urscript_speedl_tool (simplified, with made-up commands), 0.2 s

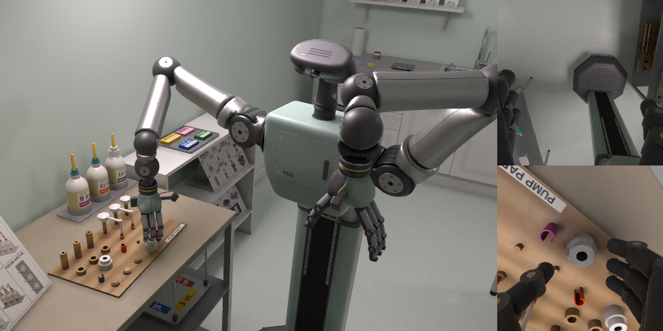R -286 863 1240, 0 100 -4, 37 -4 -93, 55, tips 0 -37 145, 23 36 146, 0 36 147, -23 35 147. L 218 520 758, 0 100 0, -83 0 56, 126, tips 0 76 145, 23 -74 147, 0 -74 147, -23 -74 147. Base. Camera 940, 2 44 90, 100 -5 0

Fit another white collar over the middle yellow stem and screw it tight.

right: speedl(in_tool([0.006, -0.003, 0.064, 0.00, 0.01, -0.09]), a=5)
right: rq_move(143)
right: set_thumb([0.000, 0.000, 0.000])
right: set_index([0.000, 0.000, 0.000])
right: set_middle([0.000, 0.000, 0.000])
right: set_ring([0.000, 0.000, 0.000])
left: speedl(in_tool([0.000, -0.002, 0.000, 0.00, 0.00, 0.00]), a=5)
left: rq_move(0)
left: set_thumb([0.000, 0.000, 0.000])
left: set_index([0.000, 0.000, 0.000])
left: set_middle([0.000, 0.000, 0.000])
left: set_ring([0.000, 0.000, 0.000])
set_base([0.000, 0.000, 0.00])
